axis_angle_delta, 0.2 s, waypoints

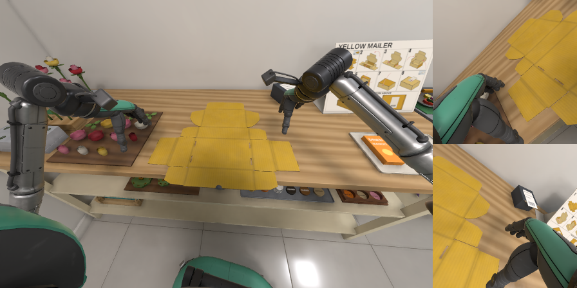R 589 -94 968, 0 0 -100, 100 0 0, 96, tips 15 -12 123, 21 106 124, 4 106 125, -13 107 122, -28 104 102. L 398 343 990, 0 0 -100, -100 0 0, 96, tips 15 12 123, 21 -106 124, 4 -106 125, -13 -107 122, -28 -104 102. Base. Camera 147 21 1275, 66 19 -72, 24 -97 -4

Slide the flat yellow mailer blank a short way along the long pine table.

right position: 0.0 0.0 0.0
left position: 0.0 0.0 0.0
base: 3.4 -1.0 3.8
